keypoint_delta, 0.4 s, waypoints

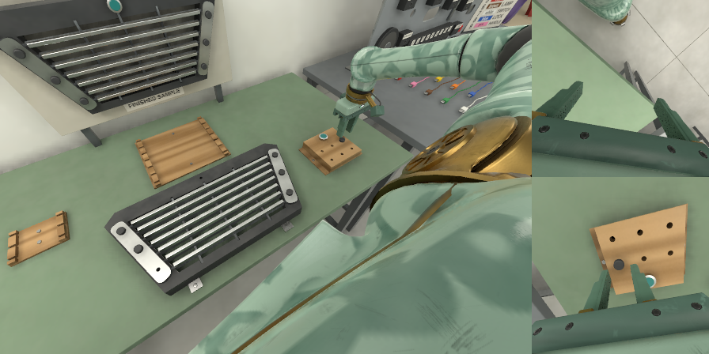R 256 470 547, 1 100 1, -83 2 -55, 32. L -415 414 -115, 0 100 1, -46 0 -89, 110. Base. Head -44 53. Camera 545, 0 80 61, 100 0 0

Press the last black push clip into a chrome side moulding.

R503502501502500502502501502 L500500500497500496501500504 B500500500 E500500
